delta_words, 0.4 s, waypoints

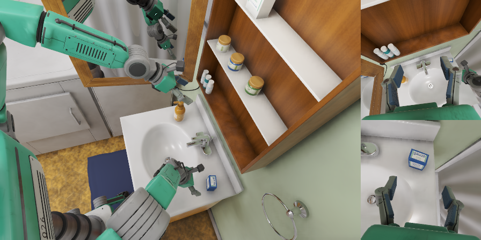R 150 914 232, 56 82 3, 10 -4 -99, 92. L 69 550 460, 75 66 8, 15 -5 -99, 78. Base. Camera 1058, 7 85 52, 100 -8 0

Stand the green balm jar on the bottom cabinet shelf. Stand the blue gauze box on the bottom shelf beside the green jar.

R right 41 down 21 away 23 tipaway 3 cw 6 tipright 10 L right 99 up 103 near 30 tipaway 4 cw 6 tipright 17 B500500500
